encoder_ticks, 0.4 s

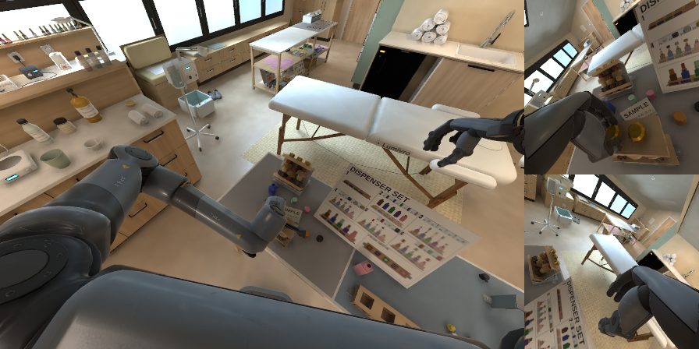R joints 56 117 -60 127 89 -42 32, 522 -389 1316, 0 1 -100, 100 9 0, 40, tips 16 19 124, 26 75 124, 6 75 125, -13 40 67. L joints 59 41 -106 122 9 -80 115, 406 3 1028, 0 -1 -100, -100 3 0, 22, tips 17 -28 123, 25 -67 124, 6 -67 124, -13 -40 64. Torso joints 903. Base. Camera 124 12 1650, 60 10 -79, 17 -99 0
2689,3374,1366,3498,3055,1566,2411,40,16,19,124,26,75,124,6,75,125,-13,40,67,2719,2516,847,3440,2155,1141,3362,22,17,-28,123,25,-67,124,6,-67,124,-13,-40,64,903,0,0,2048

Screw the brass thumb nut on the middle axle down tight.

2688,3373,1364,3495,3056,1568,2408,40,16,19,124,27,76,124,6,75,124,-13,40,67,2851,2639,731,3422,2084,1627,3038,7,17,-38,120,25,-61,123,6,-61,123,-13,-40,60,903,0,0,2048
